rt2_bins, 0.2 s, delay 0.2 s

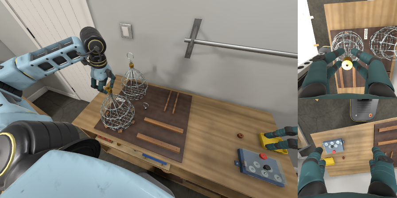R 387 -273 349, 0 0 -100, 0 100 0, 112, tips 19 -66 131, 19 66 131, -19 66 131, -19 -66 131. L 346 413 293, -2 15 -99, 100 9 0, 14, tips 19 15 130, 19 -15 130, -19 -21 131, -19 20 131. Base. Head 30 50. Camera 119 39 663, 56 32 -77, 50 -87 0

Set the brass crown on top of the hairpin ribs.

0 128 128 128 128 128 128 0 128 128 128 128 128 128 128 128 128 128 128 128 128 128 126 128 127 128 255 128 131 129 128 123 130 128 125 130 128 132 130 128 128 128 128 128
